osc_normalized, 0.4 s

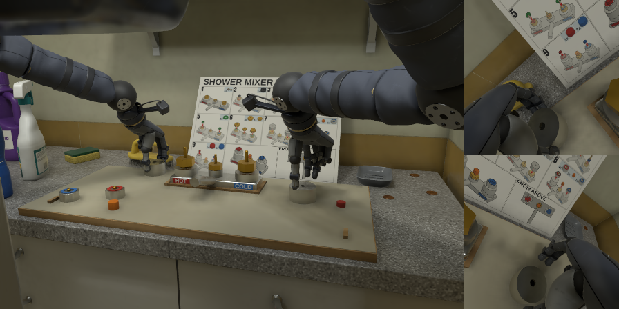R 543 -217 69, -1 0 -100, 94 -34 -1, 72, tips 15 3 124, 24 91 125, 7 90 125, -10 40 66, -22 39 59. L 659 190 46, 0 0 -100, -99 10 0, 54, tips 15 -11 124, 24 -80 125, 6 -80 125, -10 -40 66, -22 -39 59. Camera -262 -254 335, 94 23 -26, 23 -97 -1

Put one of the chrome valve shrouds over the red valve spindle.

[0.000, 0.000, 0.000, 0.000, 0.000, 0.000, -0.50, 0.000, 0.000, 0.000, 0.000, 0.000, 0.000, 0.000, 0.000, 0.000, 0.000, 0.000, 0.000, 0.000, 0.000, 0.000, 0.002, 0.000, 0.051, 0.000, 0.000, 0.000, 0.22, 0.008, -0.083, -0.006, -0.004, 0.024, -0.003, 0.000, 0.015, -0.005, 0.000, 0.000, -0.016, 0.004, 0.002, -0.010]
